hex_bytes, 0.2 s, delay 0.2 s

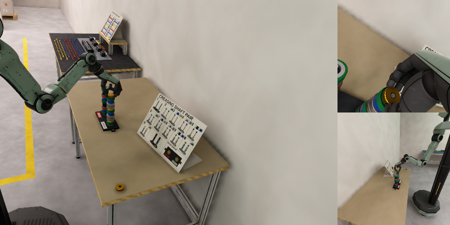R -268 708 1348, 1 100 1, 94 -1 34, 31, tips 14 30 148, 31 77 149, 8 82 151, -13 51 67. Base. Camera 947, 7 51 86, 99 -13 0

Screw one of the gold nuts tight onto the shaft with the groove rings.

8018017FA80080C984DD280C8017FF800800800800800800800800800800800800
